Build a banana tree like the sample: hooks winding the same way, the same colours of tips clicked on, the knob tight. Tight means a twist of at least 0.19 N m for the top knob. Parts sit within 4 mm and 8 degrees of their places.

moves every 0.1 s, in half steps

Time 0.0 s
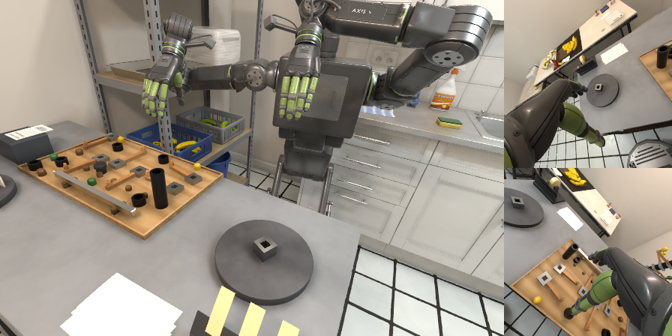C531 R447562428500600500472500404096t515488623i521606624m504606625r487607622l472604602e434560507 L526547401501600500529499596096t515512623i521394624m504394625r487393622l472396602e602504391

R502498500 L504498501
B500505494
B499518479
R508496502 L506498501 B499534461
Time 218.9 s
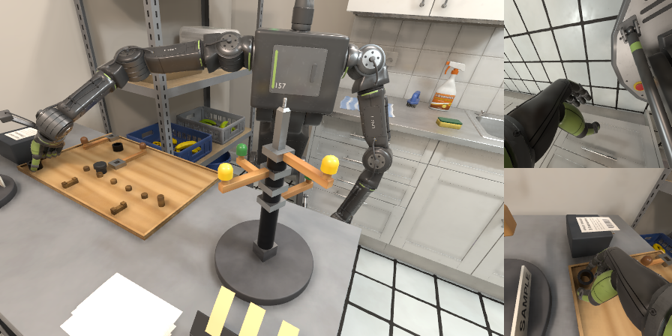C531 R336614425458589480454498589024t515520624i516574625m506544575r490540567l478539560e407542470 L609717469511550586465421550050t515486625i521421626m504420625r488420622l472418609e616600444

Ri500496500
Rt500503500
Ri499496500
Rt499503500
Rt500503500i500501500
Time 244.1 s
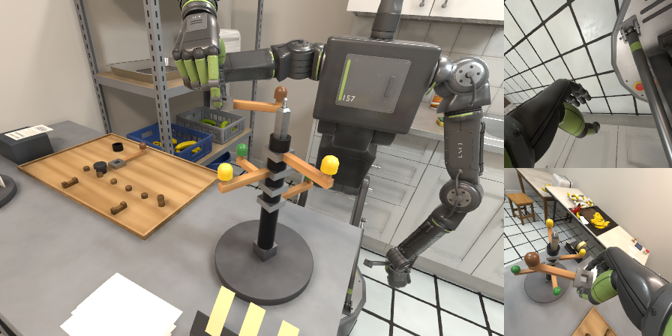C531 R490533362522598498500498400021t517521624i516571625m507545563r490543556l478542551e465538441 L656717423534549580480421558050t515486625i521421626m504420625r488420622l472418609e656600396

R574458429500462500500
R573458431498462500500
R566462438498466500500
R556468448500472500500
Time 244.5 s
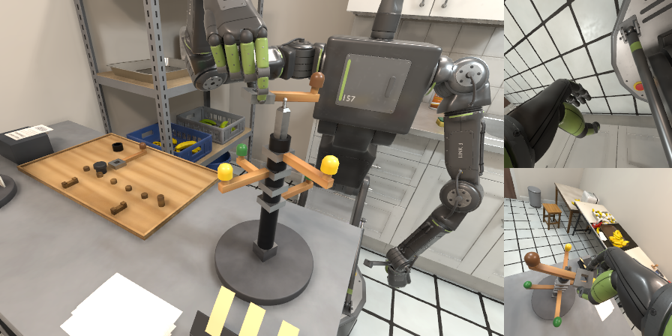C531 R505524347522598504528498404021t517521624i516571625m507545563r490543556l478542551e475531420 L656718423534549580480421558050t515486625i521421626m504420625r488420622l472418609e656600396

R540476463500480500500
R527484477498488500500
R512490490
hold
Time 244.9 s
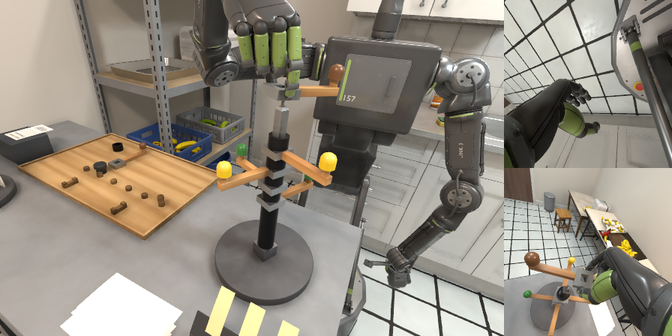C531 R511521341521598506538498408021t517521624i516571625m507545563r490543556l478542551e480527413 L656718423534549580480421558050t515486625i521421626m504420625r488420622l472418609e656600396

hold
hold
hold
hold
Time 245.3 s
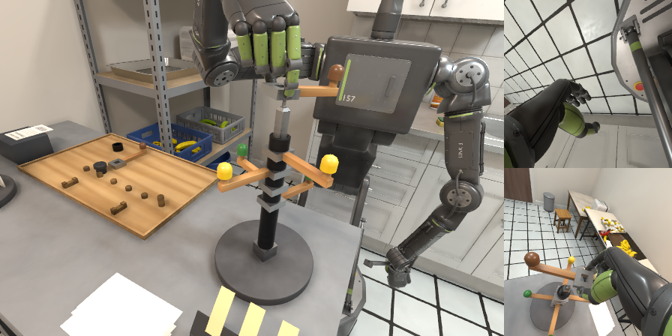C531 R511521341521598506538497407021t517521624i516571625m507545563r490543556l478542551e480527413 L656718423534549580480421558050t515486625i521421626m504420625r488420622l472418609e656600396

R501498504
R501498506
hold
R501496504
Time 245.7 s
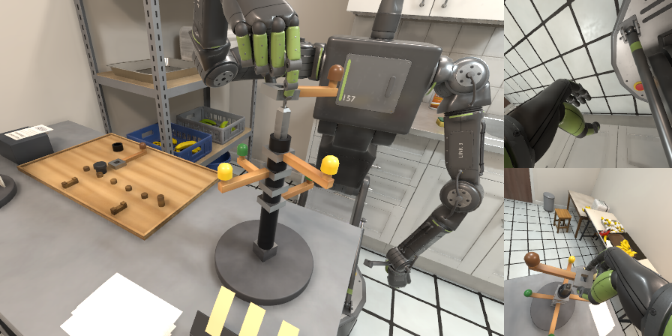C531 R511521341521598506538497407021t517521624i516571625m507545563r490543556l478542551e480527413 L656718423534549580480421558050t515486625i521421626m504420625r488420622l472418609e656600396

R501496504500498500500
hold
R503498505500498498500
R506498511501496494500
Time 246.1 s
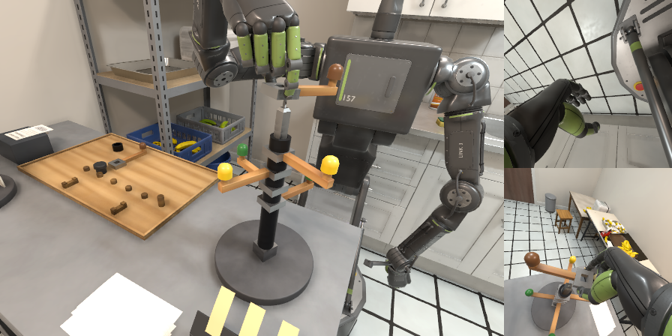C531 R511521342522597507539497408021t517521624i516571625m507545563r490543556l478542551e480527413 L656718423534549580480421558050t515486625i521421626m504420625r488420622l472418609e656600396

R508500520504492493500
R511502527504490491500
R513508525504492493500
R510514520
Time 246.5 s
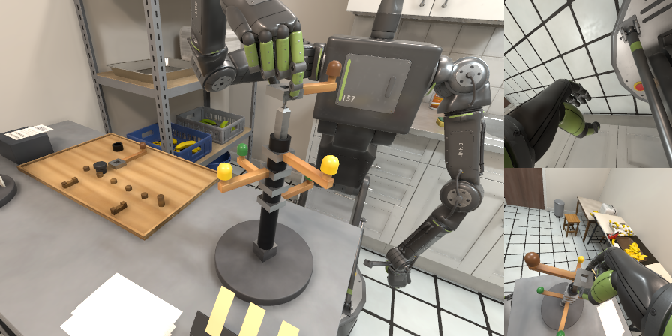C531 R514523347527596511544497410021t517521624i516571625m507545563r490543556l478542551e479530414 L656718423534549580480421558050t515486625i521421626m504420625r488420622l472418609e656600396

R506518511500498498500
R503522505
R502528502
R500536502
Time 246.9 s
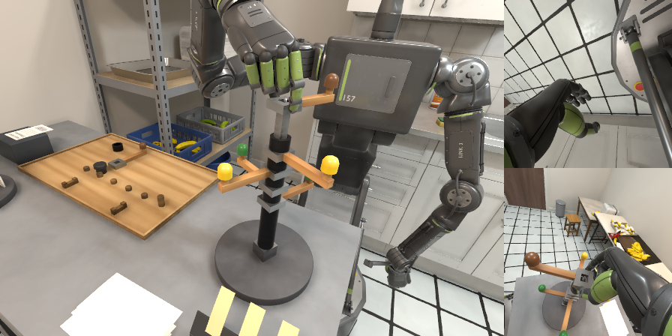C531 R514528348528596511545497411021t517521624i516571625m507545563r490543556l478542551e478535416 L656718423534549580480421558050t515486625i521421626m504420625r488420622l472418609e656600396

R500540502
R500546500
R502542500500502500500e492526517
R502528502e494514511
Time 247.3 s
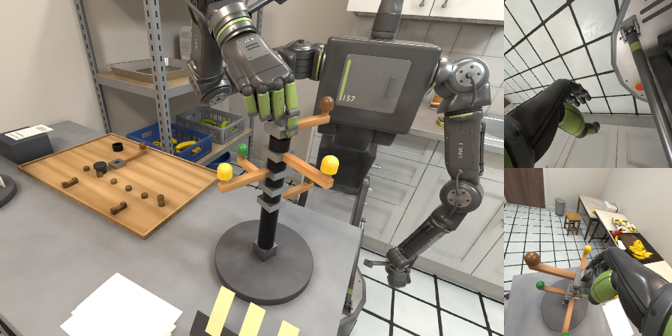C531 R514539347528596511544497410021t517521624i516571625m507545563r490543556l478542551e476541419 L656718423534549580480421558050t515486625i521421626m504420625r488420622l472418609e656600396

R500512502t501516496i501484496e497506505
Rt500502500i500498500
R502498502t500498500i500502500
Rt500496500i501504500
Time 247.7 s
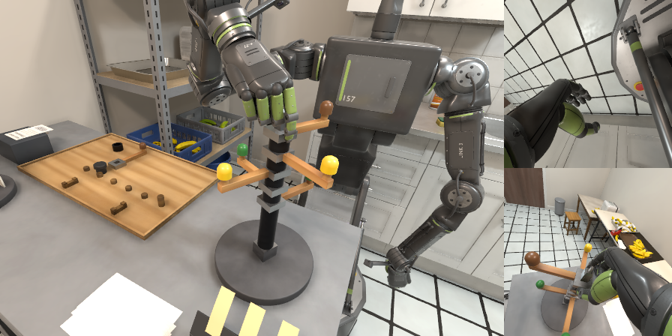C531 R514540347528595510544497410025t517519624i516573626m507545563r490543556l478542551e476542420 L656718423534550580480421558050t515486625i521421626m504420625r488420622l472418609e657600396

Rt499492500i500508500m500499502r500499502l500499501
Ri500508500m500499506r500498504l500498504
Rt499496500i499505500r500499503l501498506
Ri499501500m500500506r500499506l500500504
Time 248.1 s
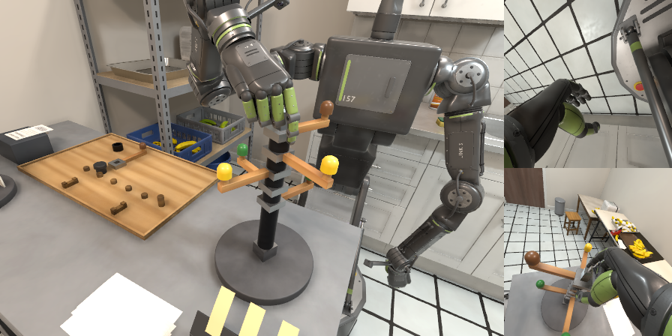C531 R514540347528595511544497410035t516512624i516581626m507544569r490541560l478540555e476542420 L656718423534549580480421558050t515486625i521421626m504420625r488420622l472418609e657600396

Rt499501500m500500506l500500502
R502496502r500499505l500500502
Rr500500502
Rr500500502
Rl501500502
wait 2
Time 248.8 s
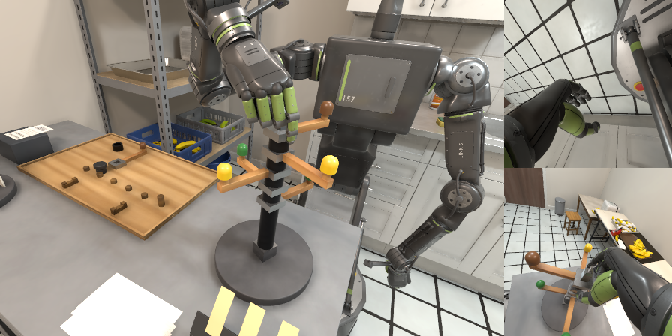C531 R514540347528595511544497410034t515513624i515580626m507544574r490540566l479540559e476542420 L656718423534549580480421558050t515486625i521421626m504420625r488420622l472418609e657600396

R498488500t500503500i500497500l500499501
R494474499t501513499i501488499m500500498r500500498l500500499
R490458500t500506499i500494499m499500500r499500500l500499500
R482448500500502500500t499498500i499502500m500500501r500500501
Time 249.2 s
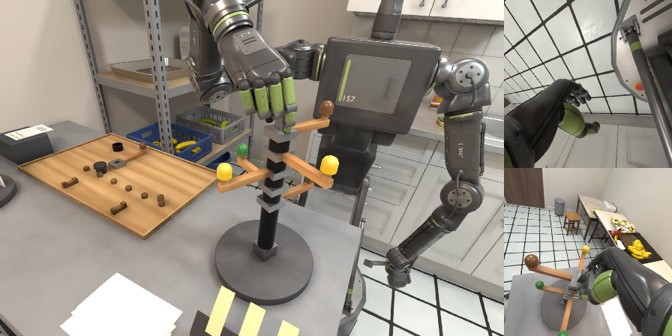C531 R512535347528595511544497410021t516522624i516572625m506544573r490540565l479539559e476539419 L656718423534549580480421558050t515486625i521421626m504420625r488420622l472418609e657600396

R469450504500510500500r500500501l500500501
R459464512500518500500m500500501
R444492523498528498500t500498500
R434520533498538498500
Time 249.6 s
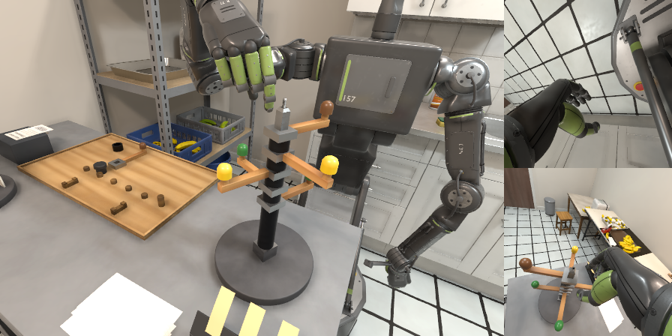C531 R505528348529595508535497407030t515516624i515578625m506544574r490540566l478539560e473535422 L656718423534549580480421558050t515486625i521421626m504420625r488420622l472418609e657600396

R424540542499546496500
R422548543499548496500
R421552545501550496500
R424552543501550496500
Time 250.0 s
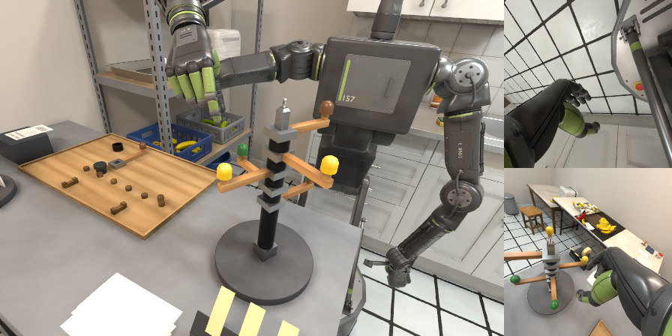C531 R489537356533594496502496400030t515515624i515578625m506544574r490540566l478539560e465543442 L656717423534550580480421558050t515486625i521421626m504420625r488420622l472418609e657600396

R426552544500550498500e479514602
R426552544498550498500e483500601
R426552544499550496500
R426552544501550496500
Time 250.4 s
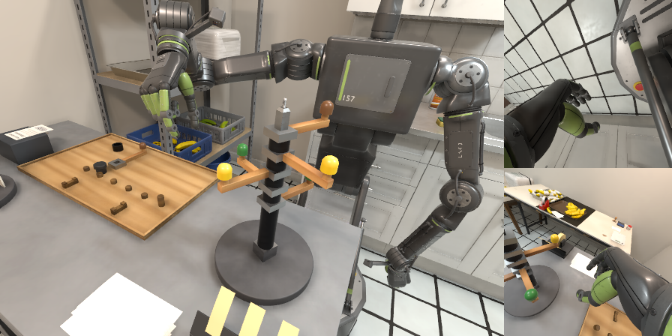C531 R472549365532593483464496407030t515515624i515578625m506544574r490540566l478539560e461544464 L656718423534549580480421558050t515486625i521421626m504420625r488420622l472418609e656600396

R426552544500550498500
R426552542498548498500
R428550542498548498500
R428550542498550498500
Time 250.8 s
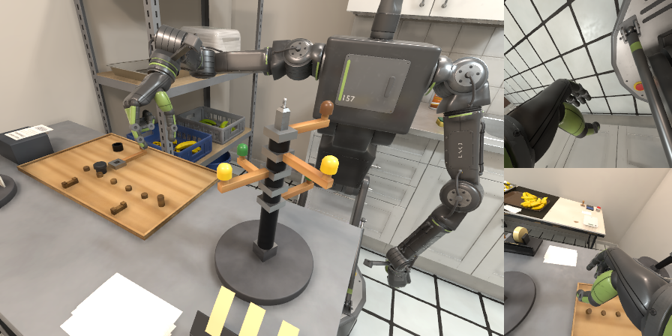C531 R452562374525592471429497430030t515515624i515578625m506544574r490540566l478539560e462538480 L656717423534550580479421558050t515486625i521421626m504420625r488420622l472418609e657600396

R428552542496550499500
R428552542496550501500
R428552542496550499500
R428552540496552499500
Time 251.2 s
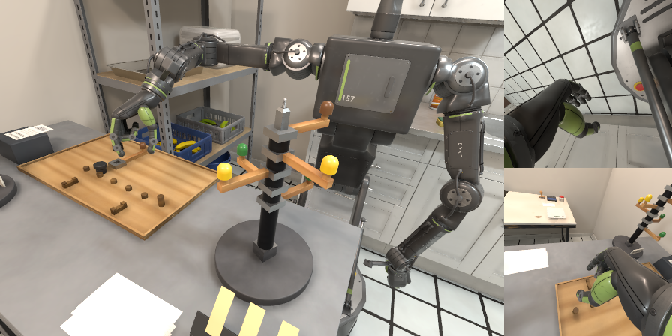C531 R438573382515591462410496457030t515515624i515578625m506544574r490540566l478539560e463530488 L656717423534550580480421558050t515486625i521421626m504420625r488420622l472418609e657600396

R428552540496552499500
R428554540496552499500
R426554540496550499500
R426552540496550501500
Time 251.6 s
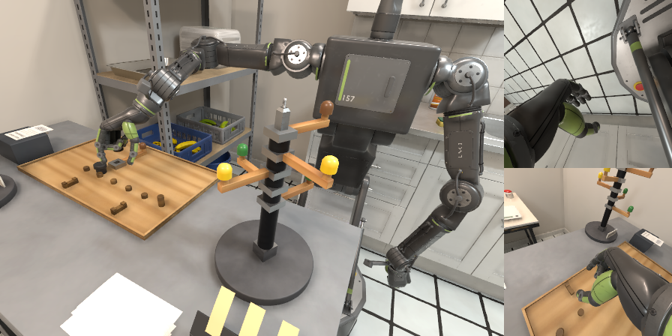C531 R421585391500590456400497494030t515515624i515578625m506544574r490540566l478539560e463533487 L656717423534550580480421558050t515486625i521421626m504420625r488420622l472418609e657600396

R428552540498552502500
R431552539498550500500
R438546534496544499500
R447538530496538501500
